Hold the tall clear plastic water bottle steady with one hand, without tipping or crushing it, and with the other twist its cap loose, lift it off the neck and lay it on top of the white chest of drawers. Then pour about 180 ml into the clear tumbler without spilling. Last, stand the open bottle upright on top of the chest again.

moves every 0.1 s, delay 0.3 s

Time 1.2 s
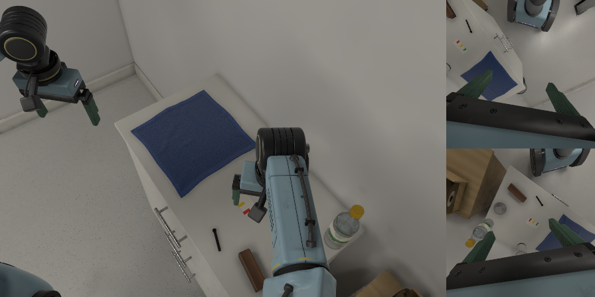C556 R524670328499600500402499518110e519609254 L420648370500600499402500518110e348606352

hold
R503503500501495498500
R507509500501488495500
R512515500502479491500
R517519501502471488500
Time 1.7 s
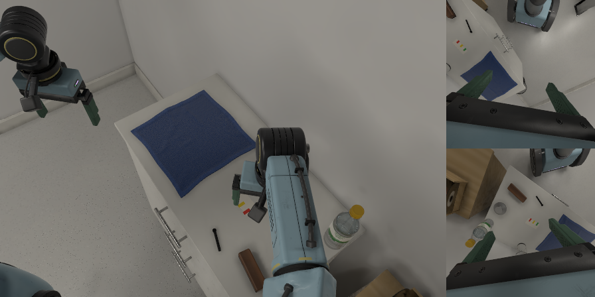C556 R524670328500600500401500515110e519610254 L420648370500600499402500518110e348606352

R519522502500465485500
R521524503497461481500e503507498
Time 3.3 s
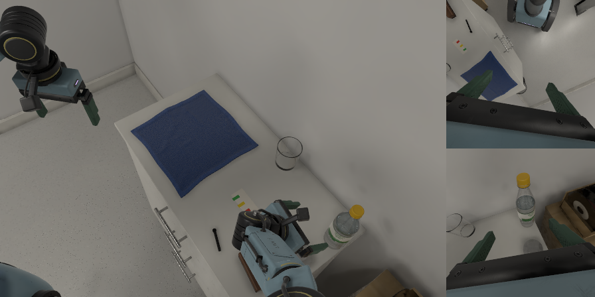C556 R559709332576554536549488414110e526624262 L420648370500600499402500518110e348606352

R514506492522502484500
R507504490518503490500
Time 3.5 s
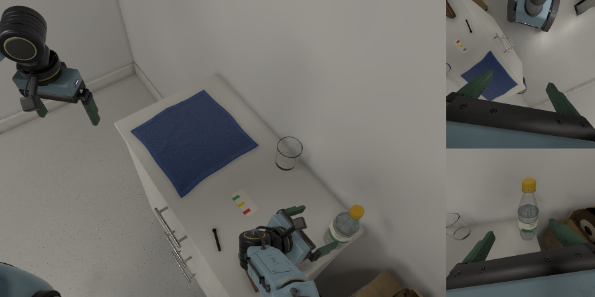C556 R565713333582534546552486416110e530638260 L420648370500600499402500518110e348606352

R503502492512502494500
R501501497506501497500
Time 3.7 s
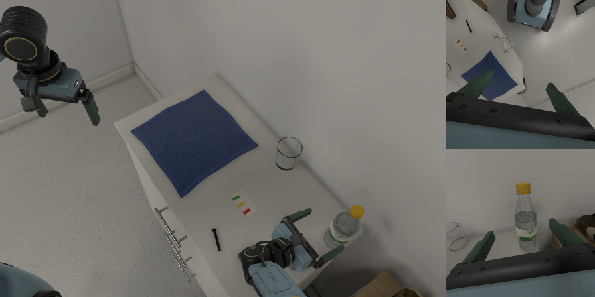C556 R568715332586519548550491414110e530645258 L420648370500600499402500518110e348606352

hold
R500499500
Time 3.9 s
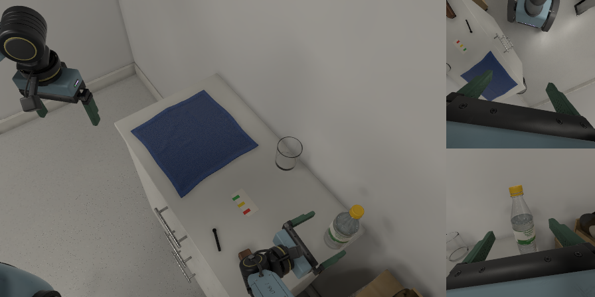C556 R569715329588507548548499412110e530655254 L420648370500600499402500518110e348606352

hold
hold
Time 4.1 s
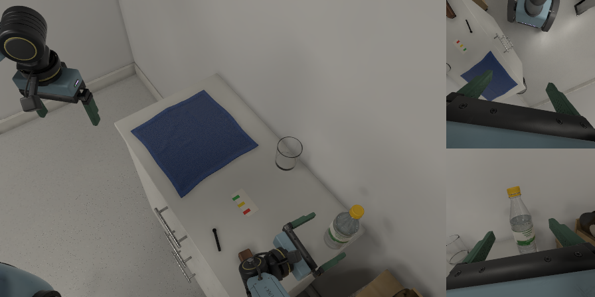C556 R569716329588505548548500412110e530657254 L420648370500600499402500518110e348606352

R508508505499500501470
R517517510499500503500
